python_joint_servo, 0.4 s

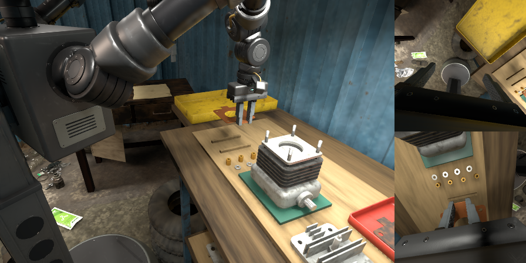R joints -33 136 19 121 -51 21 -89, 430 -413 982, 0 0 -100, -85 52 0, 25. L joints 127 0 -114 76 -77 42 163, 550 48 1102, 0 0 -100, 0 -100 0, 110. Torso joints 683. Camera -173 -690 1297, 70 53 -48, 61 -79 0
right.servo_j([-0.568, 2.368, 0.339, 2.114, -0.897, 0.362, -1.552])
right.gripper.move(0.025)
left.servo_j([2.219, 0.000, -1.988, 1.324, -1.347, 0.728, 2.839])
left.gripper.move(0.110)
torso.move(0.683)

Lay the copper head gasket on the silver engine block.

right.servo_j([-0.297, 2.300, 0.194, 2.072, -1.043, 0.512, -1.763])
right.gripper.move(0.000)
left.servo_j([2.219, -0.002, -1.989, 1.323, -1.347, 0.728, 2.839])
